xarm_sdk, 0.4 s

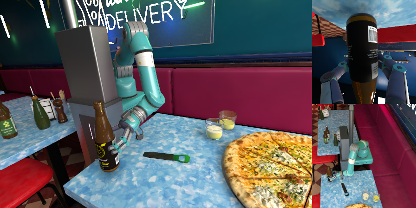R -337 -254 107, -89 25 -38, -25 -97 -3, 52, tips 0 -35 122, 10 32 123, -10 31 123. Camera -620 -614 381, 80 49 -34, 49 -87 -8
arm.set_servo_cartesian([-337.2, -254.1, 107.1, -175.9, 67.7, -10.9])
arm.set_gripper_position(416)
arm.move_thumb(0.0, -35.0, 121.7)
arm.move_index(9.7, 31.9, 122.8)
arm.move_middle(-9.7, 30.6, 123.2)

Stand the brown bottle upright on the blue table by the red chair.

arm.set_servo_cartesian([-346.8, -250.8, 86.2, -179.7, 68.0, -14.7])
arm.set_gripper_position(297)
arm.move_thumb(0.0, 3.1, 108.1)
arm.move_index(9.7, 1.0, 113.9)
arm.move_middle(-9.7, -0.4, 113.3)
